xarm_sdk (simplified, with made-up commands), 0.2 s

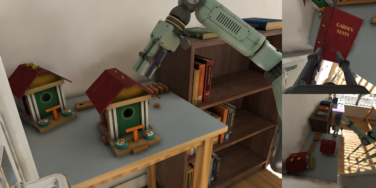R 669 65 229, 8 60 -80, 30 -78 -56, 42. Base. Camera 111 356 432, 82 -40 -41, -45 -89 -4
arm.set_servo_cartesian([668.6, 65.3, 229.1, -145.0, -13.9, 11.6])
arm.set_gripper_position(297)
base.move(0.0, 0.0, 0.0)

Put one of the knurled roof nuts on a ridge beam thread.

arm.set_servo_cartesian([711.6, 27.5, 199.1, -156.7, -9.9, 32.6])
